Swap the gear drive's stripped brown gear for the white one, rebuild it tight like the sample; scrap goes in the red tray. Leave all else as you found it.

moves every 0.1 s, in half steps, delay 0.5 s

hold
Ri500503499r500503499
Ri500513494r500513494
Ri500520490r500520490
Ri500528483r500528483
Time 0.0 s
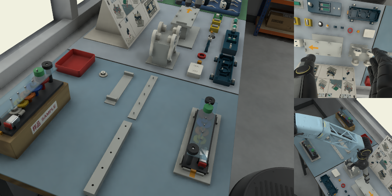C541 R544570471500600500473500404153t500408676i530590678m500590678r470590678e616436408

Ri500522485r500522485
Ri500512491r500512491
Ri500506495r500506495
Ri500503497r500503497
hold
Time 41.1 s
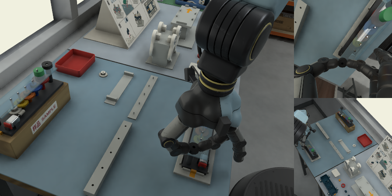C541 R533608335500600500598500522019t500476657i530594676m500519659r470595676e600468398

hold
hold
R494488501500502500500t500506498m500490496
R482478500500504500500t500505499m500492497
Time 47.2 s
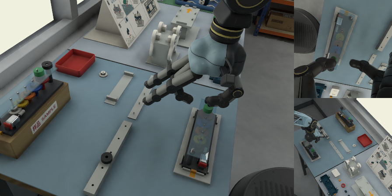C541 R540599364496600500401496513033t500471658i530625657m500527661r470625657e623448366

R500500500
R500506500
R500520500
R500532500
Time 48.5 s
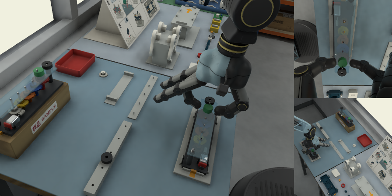C541 R546609367496600501406496533033t500471658i530625657m500527661r470625657e621448366

Rm500495500
Rt500497500
Rt500499499i500499501m500499499
Rt500500499i500494505m500499499r500497503
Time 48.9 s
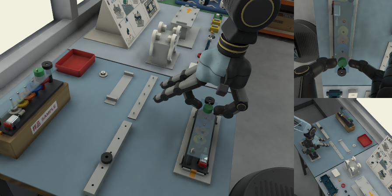C541 R546609367496600501406496533027t500474658i530625657m500523660r470625657e621448366

Rt500503499i500493506m500498499r500495504
Ri500492506r500494505
Ri500493506r500495504
Ri500494505r500494505
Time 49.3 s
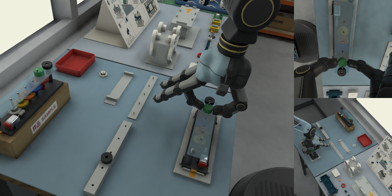C541 R546609367496600501406496533022t500474658i530625657m500519660r470625657e621448366

Ri500495503
R500496500i500501499
R500484500i500501499m500497499r500500499e500482500
R500466500i500499501r500502498e498466500
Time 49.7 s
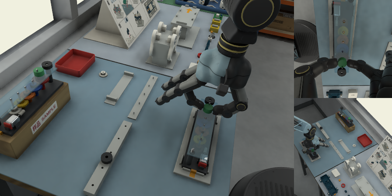C541 R546609367496600501406496533021t500475657i530617663m500519660r470619662e621448366

R500454500i500497502r500501499e500454500
R500450500r500496503e504454500
R500452500e504456500
R500462500e496460500
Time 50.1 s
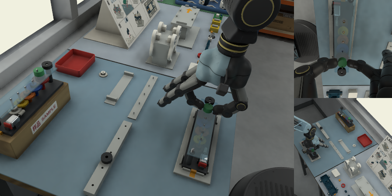C541 R546608367496600501406496533021t500475657i530613666m500519660r470614666e621448366

R500480500e492474503
Re494490503
hold
hold
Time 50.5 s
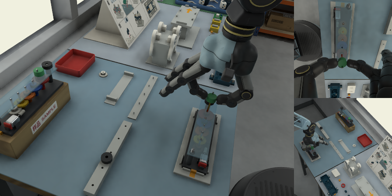C541 R546598367496600501406496533021t500475657i530611668m500519660r470613666e622440366

hold
R494488499
R484478498
R457480494
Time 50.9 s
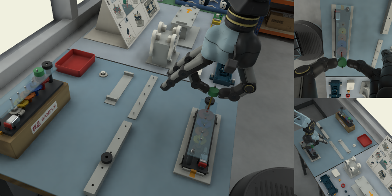C541 R546595367496600501406496533021t500475657i530611668m500519660r470611668e621434366

R429490493
R404498490
R394500489
R390500487
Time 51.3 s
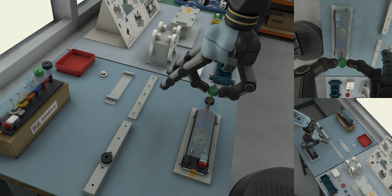C541 R545593367496600501406496533021t500475657i530611668m500519660r470611668e621434366

R390500487
R392504485
R396510487
R413522491
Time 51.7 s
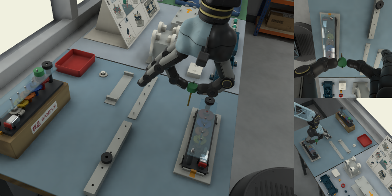C541 R529591365497600501406496533021t500475657i530611668m500519660r470611668e614437366

R435534493
R465542496
R488542499
R498526502
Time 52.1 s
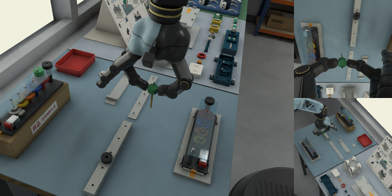C541 R506592362497600501406497533021t500475657i530611668m500519660r470611668e598446366

hold
hold
hold
hold
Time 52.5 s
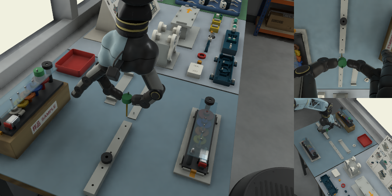C541 R494599361497600501406497533021t500475657i530611668m500519660r470611668e586455366

R502500500
R502510500e500510502
R500524500e500526504
R500536500e500536502
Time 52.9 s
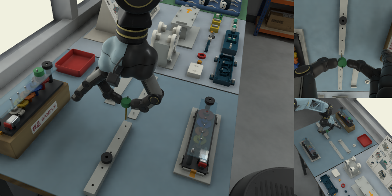C541 R494601361496600501406496533021t500475657i530611668m500519660r470611668e584456366

R500532500e502534500
R500518500e502520500
Re500506500
hold
hold
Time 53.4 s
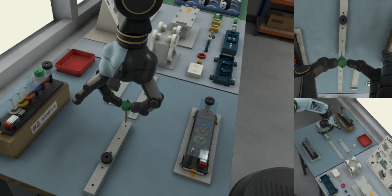C541 R494605361496600501406496533021t500475657i530611668m500519660r470611668e584459366

hold
hold
R500508500
R500514500
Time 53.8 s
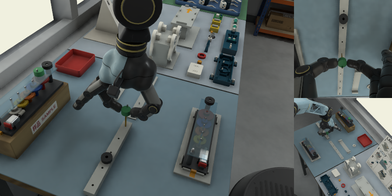C541 R494608361496600501406496533021t500475657i530611668m500519660r470611668e585463366

Rt500501500m500499500
R502504500t500499500m500501500
hold
Rt500498500m500501500
Rm500501500
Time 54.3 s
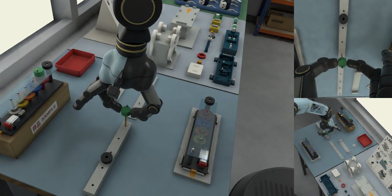C541 R494609361496600501406496533021t500475657i530611668m500519660r470611668e584463366

Rt500496500m500503500
Rt500496500m500504500
Rt500498500i500507495m500505500r500507495
Ri500510492r500510492
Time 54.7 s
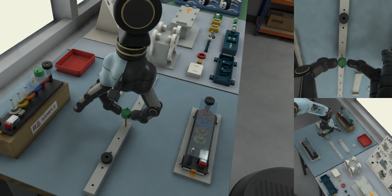C541 R494610361496600501406496533023t500474658i530611668m500520660r470611668e583464366

Ri500511492r500511491
Ri500508494r500508494
Rr500505496
Ri500502498
Rr500501499
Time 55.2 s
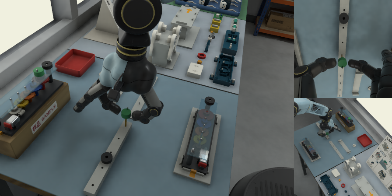C541 R494611361496600501406496533030t500471657i530612667m500524660r470612667e583464366

hold
Ri500504497
hold
Ri500502498
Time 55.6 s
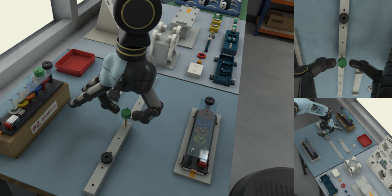C541 R494611361496600501406496533032t500471657i530624658m500526660r470623658e583464366

R500496500m500501500
R500478500
R502458502502502500500
R506450503502512500500
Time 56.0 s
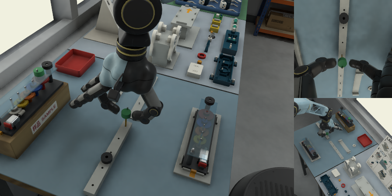C541 R494611361496600501406496533032t500471657i530623658m500526660r470624657e583464366

R514458503500524500500
R537472508498550498500
R556480512498574498500
R564490515500588498500
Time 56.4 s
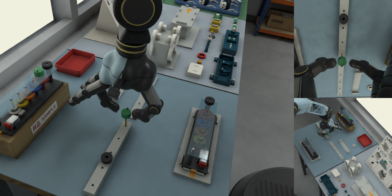C541 R494608361496600501406496533033t500471657i530625657m500527660r470624657e584463366

R564496513500594498500
R560500514500596498500
R556500514498598500500
R554500514498598500500
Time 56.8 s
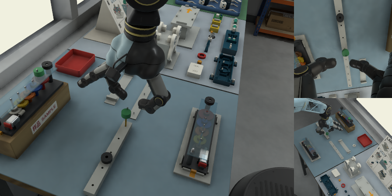C541 R500600362497600502418496557033t500471657i530625657m500527660r470624657e591458363

R554500512498596498500
R554500512500596498500
R552502513500594498500e524488483
R547500511498588500500
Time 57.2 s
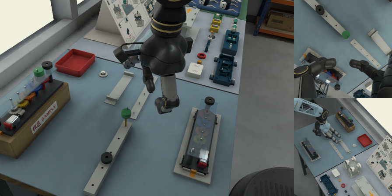C541 R513599365499600503474497597033t500471657i530625657m500527660r470624657e598452357

R543500511498580500500e524488495
R543500510500574500500e524486501
R545500511500574500500e526486503
R548500513500574500500e528486503
